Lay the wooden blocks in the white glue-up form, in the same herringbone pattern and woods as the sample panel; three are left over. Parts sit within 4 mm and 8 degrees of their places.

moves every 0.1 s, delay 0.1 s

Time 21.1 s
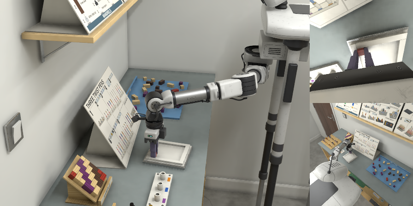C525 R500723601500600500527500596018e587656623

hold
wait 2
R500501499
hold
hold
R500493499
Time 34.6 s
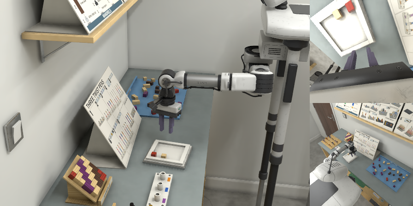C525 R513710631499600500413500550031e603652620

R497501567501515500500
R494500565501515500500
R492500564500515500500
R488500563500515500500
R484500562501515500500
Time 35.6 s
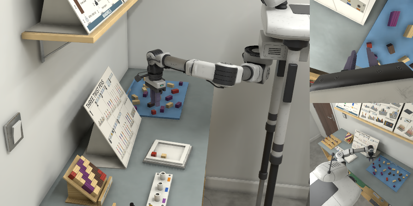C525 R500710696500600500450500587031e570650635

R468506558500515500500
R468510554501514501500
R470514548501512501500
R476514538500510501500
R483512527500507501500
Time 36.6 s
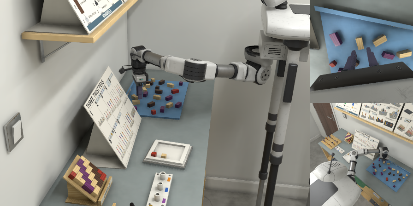C525 R481718729501600499477501597031e542656663

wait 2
R500504500501501500500
R500509499
R500513499500501500500
R500514500
R500511500
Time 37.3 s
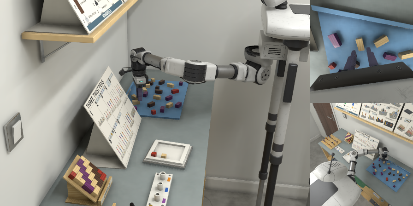C525 R481720728500600500478500598031e542657662

R500506500
R500502500
hold
R500500500500500500469
hold
hold
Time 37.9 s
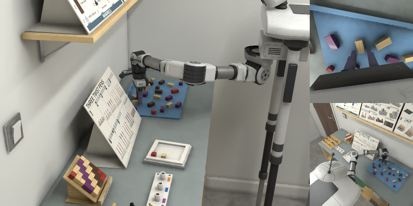C525 R481724729500600500478500598031e542659662

hold
hold
hold
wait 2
R500489500
R500478499
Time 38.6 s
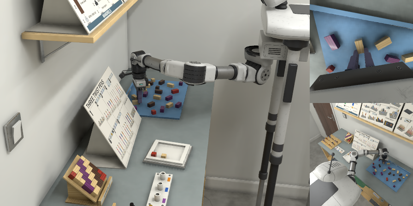C525 R481724729500600500478500598018e542659662

R503475495500498500500
R508481488500496500500
R518490472500492500500e519496472
R527496457500489500500
R532500447500486500500
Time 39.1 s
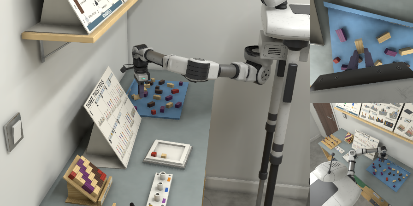C525 R484714723500600500473500596018e546654657

R533500444500484499500
R532500442500484499500
R530500441500484499500
R527500441500484499500
R523500441500484499500
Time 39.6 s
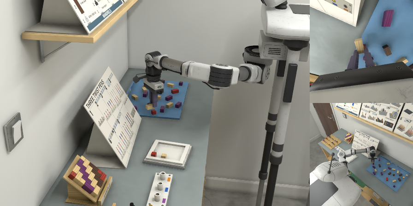C525 R500714695500600500448500586018e568652635

R519500440500484500500
R516500438500484500500
R512500438500485500500
R508500437499485499500e531504488
R505500437499484499500
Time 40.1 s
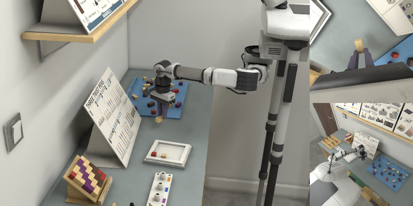C525 R509714664500600501427499568018e591651623

R502501436499484500500
R498501435499484500500
R495501435500485500500
R493502436500485500500
R493504440499486501500
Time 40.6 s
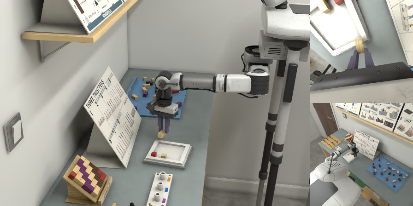C525 R510714631501600501411500545018e599654620

R493504450499488501500
R494503462499491500500
R496502477499495500500
R498501489499497500500
R499500496
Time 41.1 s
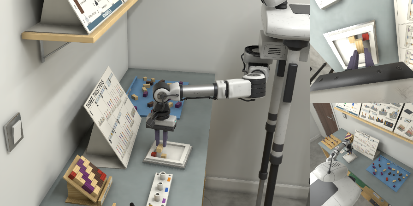C525 R507716608500600501404500527018e596656621

hold
hold
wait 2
R500501501
R499503501
R500505500
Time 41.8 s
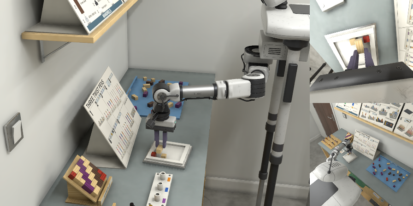C525 R507716607500600500404500526018e596656621

R500507500
R501509500
R501509500
R501509499
R500507498
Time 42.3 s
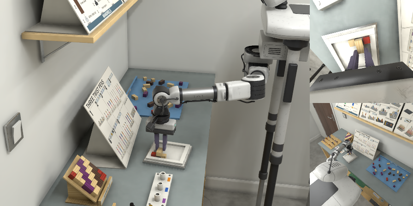C525 R507720607500600500404500526018e596658620

R500506498
R500504499
R500503500
hold
hold
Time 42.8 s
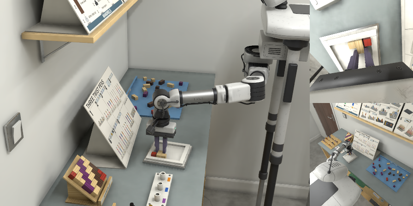C525 R507722606500600500403500526018e596659620

R500501500500501500510
hold
R500501500500500500500
hold
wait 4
R500492500
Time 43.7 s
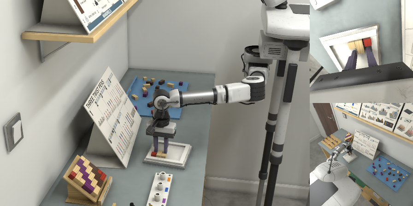C525 R507723606500600500404500527028e596659620

R500485501500500500503
R501483506500502500500
R502488514500505500500
R503494533500511500500
R505498551500516500500
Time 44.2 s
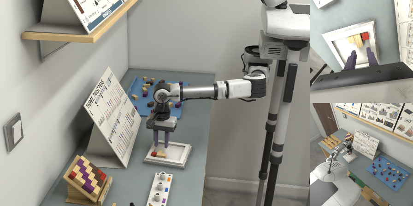C525 R507717610500600500405500531031e597656620

R506500563500520500500e506498499
R507500567501521500500
R507500569501521500500
R508500569501521499500
R507500569501522499500
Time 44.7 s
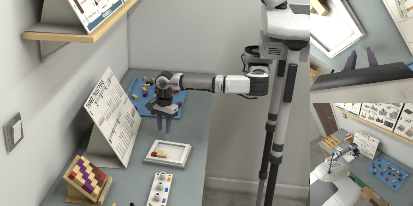C525 R511716643499600499422500562031e599654620

R507500568501522500500
R507500568501522500500
R508500568500521500500
R507500569500521500500
R507500568501522500500e465501515
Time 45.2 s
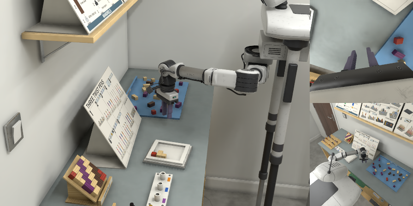C525 R515716677500600499451500587031e589652624

R507500568501522499500e460503519
R507501568500521499500e457503523
R506500568500521500500e456500528
R507500568501522500500
R507500567501522500500
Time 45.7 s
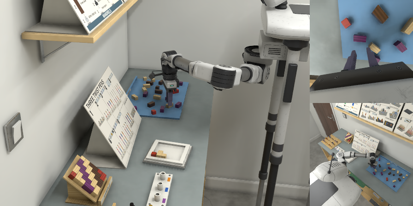C525 R518717709500600499483501599031e568652635

R507500568501521500500
R506500568500521500500
R507500568500521500500
R507500567501522500500
R507501567501522500500
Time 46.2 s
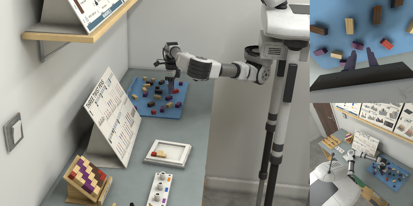C525 R522717747500600499525501597031e547652658

R506502565501521500500
R506502562500519500500
R505501551500516501500
R504501539501512501500
R502501523501507500500
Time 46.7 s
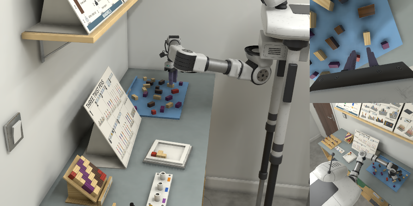C525 R525717778500600499556501583031e534653686

R501501511501504500500
hold
R501500501
hold
R500500500
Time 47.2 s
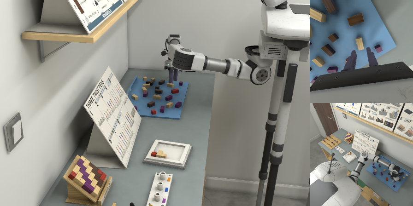C525 R526718782500600500560500580031e533654692

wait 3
R500504499500499500500
R500509499
R500513499
R500514500
R500511500
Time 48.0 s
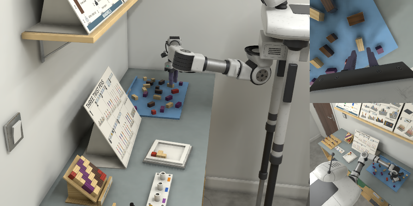C525 R526721782500600500559500581031e532656692

R501507500
R500503500
R500501500
hold
R500500500500500500469
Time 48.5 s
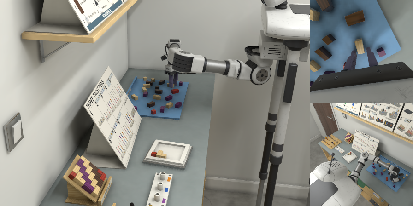C525 R526724782500600500559500581031e532657692

hold
hold
hold
hold
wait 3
R500488500
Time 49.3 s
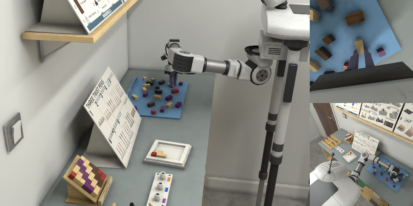C525 R526724782500600500559500581018e532657692

R500477499500499500500e502491499
R499474494500497500500e503491494
R498480485500495500500
R495489465499489500500
R493496447500483499500
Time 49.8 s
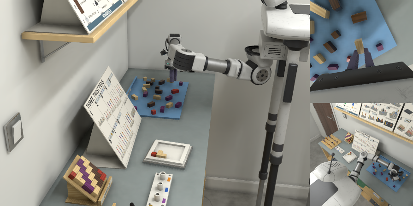C525 R526715779500600500556500583018e533654689

R492500434500479499500
R491500430500477500500
R491500429499477500500
R491500429499477499500e536500444
R491500429499477499500e539502447
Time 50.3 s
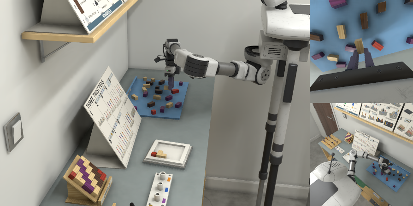C525 R522714751499600501527500596018e545651660

R491500429500477500500
R491500429499477500500
R491500429499476500500
R491500429499477500500
R491500429500477500500
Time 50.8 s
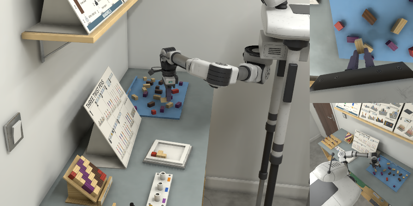C525 R516714711500600500482500598018e567651636

R491500429500477500500
R490500430499477500500e535505481
R490500430499477500500e531504485
R490500429499477500500
R490500429499477500500
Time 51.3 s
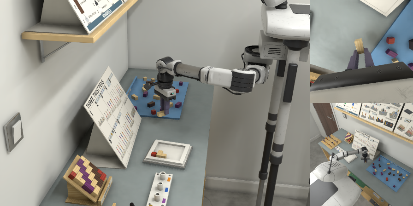C525 R512714675500600500444500583018e587653625

R491500429499477500500
R490501429499476500500
R490502429499477501500
R491503432499478501500
R491503436499479501500
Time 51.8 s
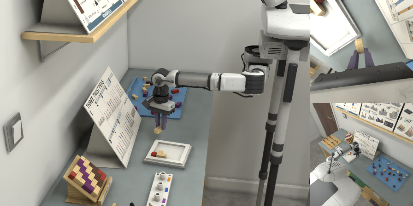C525 R507714638500600500415500553018e595653621

R493504447499482500500
R494503460499487500500
R496502476499492500500
R497501488
R499500496500499500500
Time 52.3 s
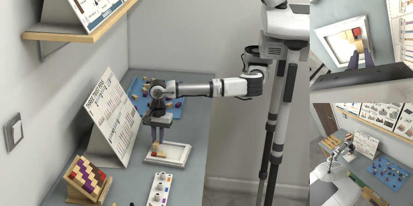C525 R504716614500600500404500529018e593656621

hold
hold
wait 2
R499501501
R499502501
R500506501
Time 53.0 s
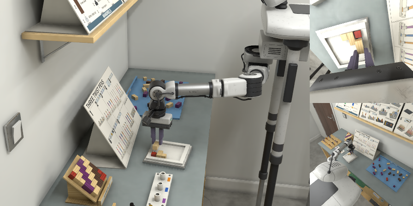C525 R503716613500600500404500527018e593656622

R500508500
R500510500
R500509500
R500509499
R499508498
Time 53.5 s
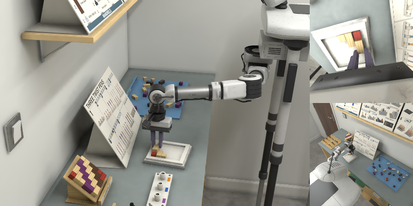C525 R503720613500600500404500527018e593658621

R499506498
R500504499
R500502499
hold
hold
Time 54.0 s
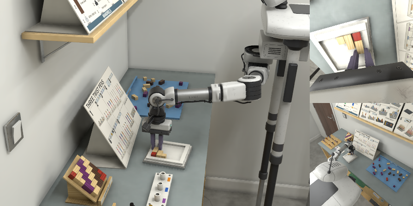C525 R503723612500600500404500527018e592659621

R500500499500500500510
hold
hold
hold
hold
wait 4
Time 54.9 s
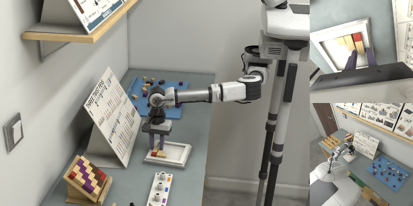C525 R503723612500600500404500527028e592659621

R500493500
R500485501500500500503
R501483506500501500500
R503488515500504500500
R507494534500509500500e509497498
R510498552500514500500
